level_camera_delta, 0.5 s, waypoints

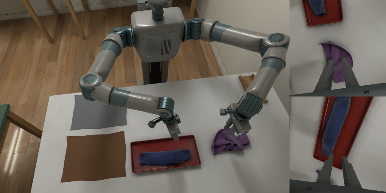R 106 922 305, 23 96 -15, -26 21 94, 26. L 375 905 323, 0 100 -4, -10 4 99, 25. Base. Camera 1934, -5 86 51, 100 6 0

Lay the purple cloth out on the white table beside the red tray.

R535500504501498494500 L529497503504500500500 B500500500
